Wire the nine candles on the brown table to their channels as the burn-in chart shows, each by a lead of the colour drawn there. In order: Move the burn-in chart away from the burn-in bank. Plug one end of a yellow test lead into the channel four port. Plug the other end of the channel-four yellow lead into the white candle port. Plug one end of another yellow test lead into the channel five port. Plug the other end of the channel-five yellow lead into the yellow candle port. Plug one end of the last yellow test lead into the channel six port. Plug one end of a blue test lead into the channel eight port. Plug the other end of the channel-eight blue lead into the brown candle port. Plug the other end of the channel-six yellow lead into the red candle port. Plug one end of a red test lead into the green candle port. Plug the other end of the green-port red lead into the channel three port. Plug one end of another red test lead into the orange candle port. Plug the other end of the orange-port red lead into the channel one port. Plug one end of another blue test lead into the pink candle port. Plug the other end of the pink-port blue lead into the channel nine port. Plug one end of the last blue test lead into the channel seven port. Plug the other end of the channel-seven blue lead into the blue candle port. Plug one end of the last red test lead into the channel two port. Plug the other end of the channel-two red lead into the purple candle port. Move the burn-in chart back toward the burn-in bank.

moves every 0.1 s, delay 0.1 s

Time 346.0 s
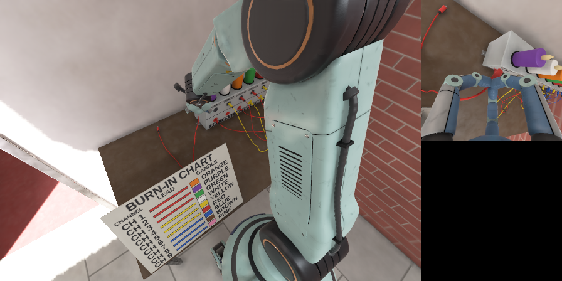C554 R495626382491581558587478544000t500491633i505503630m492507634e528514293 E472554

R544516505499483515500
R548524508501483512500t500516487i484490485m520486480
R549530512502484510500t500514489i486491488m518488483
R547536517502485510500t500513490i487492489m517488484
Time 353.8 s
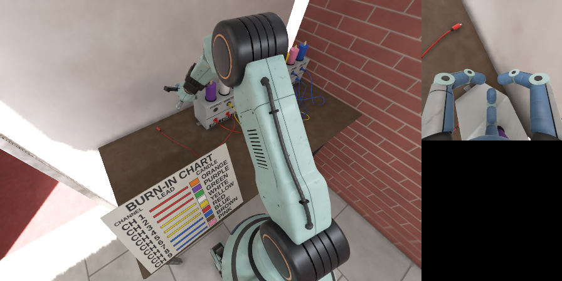C554 R469641412461580546541470586024t500480633i517510632m482510633e520536321 E472554

B495510500
B492517500
B489523500
B486528500
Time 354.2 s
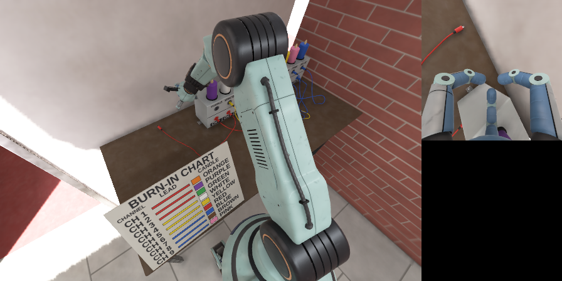C554 R469641412461580546541470586024t500480633i517510632m482510633e518537319 E472554

B485531500
B484533499
B484534499
B484533500
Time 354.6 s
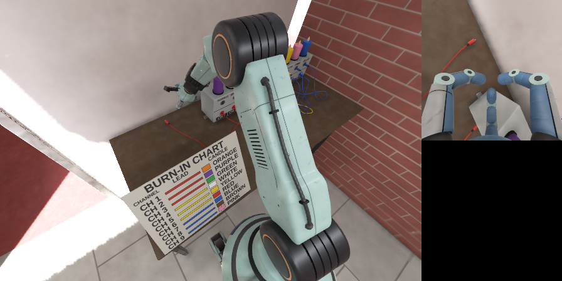C554 R469641412461580546541470586024t500480633i517510632m482510633e519536319 E472554

B485530500
R501500500 B487525500
B490520500
B494514500
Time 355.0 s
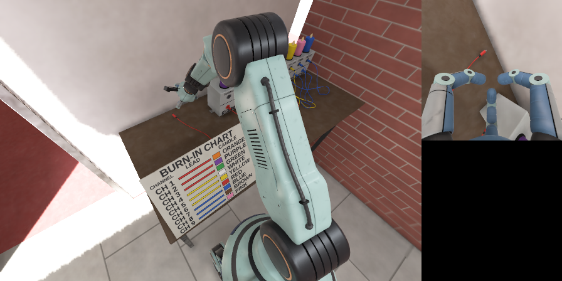C554 R469641412461580546541470586024t500480633i517510632m482510633e520536321 E472554

B497507500
hold
hold
hold
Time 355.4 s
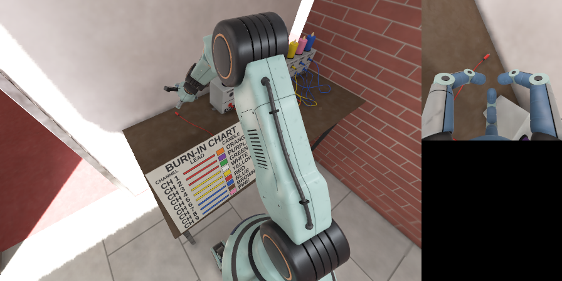C554 R469641412461580546541470586024t500480633i517510632m482510633e520536321 E472554

hold
R499500500
R498503503
R496507506
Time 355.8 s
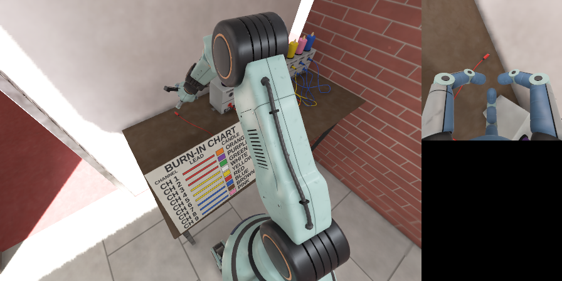C554 R469641412461580546541470586024t500480633i517510632m482510633e520536321 E472554

R494520508
R492533509
R491541511
R491542512
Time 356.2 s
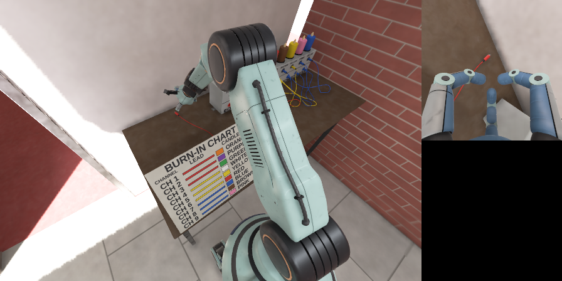C554 R466649415461580546541470586024t500480633i517510632m482510633e517543326 E472554

R491540511
R492535510
R493525509
R494516507
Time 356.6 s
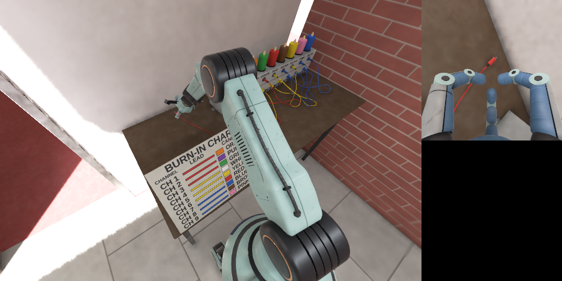C554 R463666420461580546541470586024t500480633i517510632m482510633e513557333 E472554

R497508504
hold
R500499501
hold
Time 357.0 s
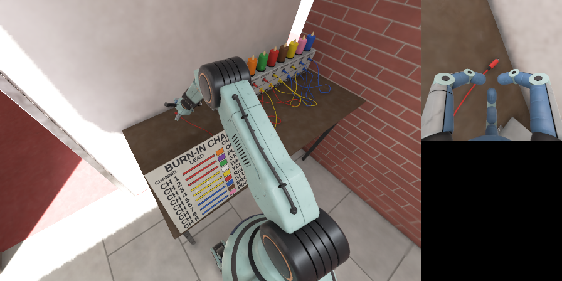C554 R461671422461580546541470586024t500480633i517510632m482510633e512562335 E472554

hold
R497508504500499500500
R493516509500497500500
R491523512500497500500
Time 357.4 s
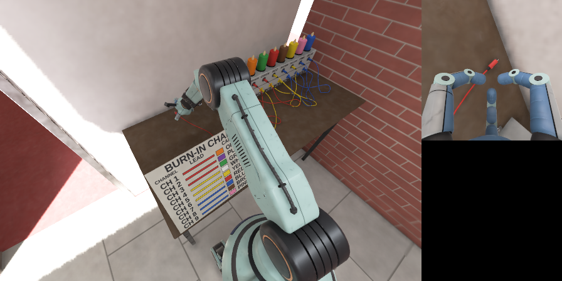C554 R461672423461580546540470586024t500480633i517510632m482510633e512563336 E472554

R490524513500497500500
R490522512500497500500
R492517510501498500500
R494512507
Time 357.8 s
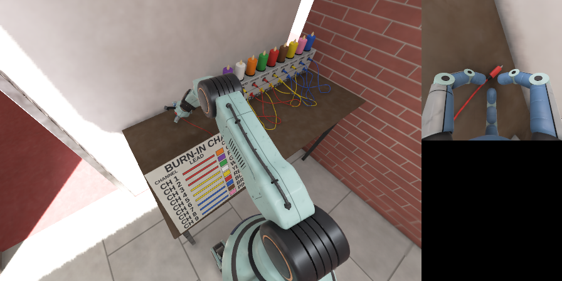C554 R457682428459580544536470588024t500480633i517510632m482510633e510576339 E472554

R495508505
hold
R499503501
hold
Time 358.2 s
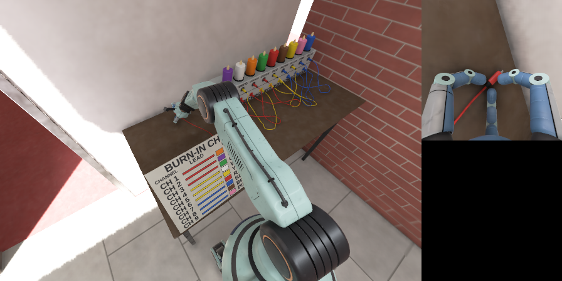C554 R455685430459580544535470589024t500481632i517510632m482510633e509582340 E472554

hold
Rt500505501i496498500m504498500
hold
Rt500505500i496498500m504498500
Rt500504500i496497500m504497500
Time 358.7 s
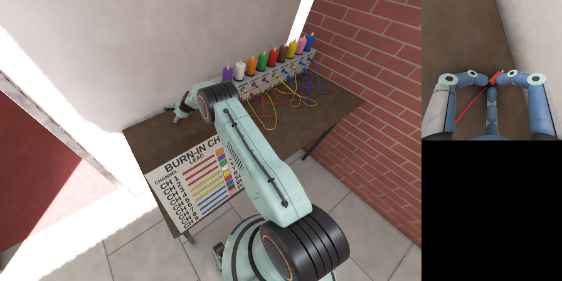C554 R455685430459580544535470589016t500485633i514508632m486508633e509582340 E472554

Rt500504500i496497500m504497500
R500502501t500504500i496497500m504497500
Rt500504500i496498500m504497500
Rt500499500i499500500m501499500
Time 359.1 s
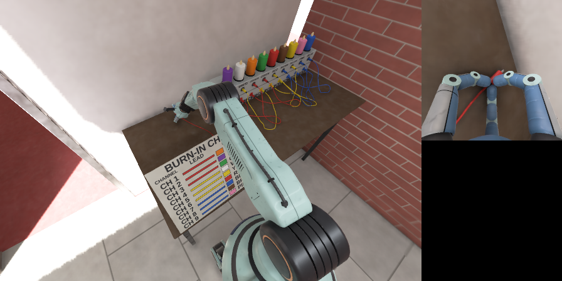C554 R455685430459580544535470588007t500489633i511506633m490506633e509582340 E472554

Rt500503497i495498496m505497496
hold
R500500500i496498497
R500497500i498499500
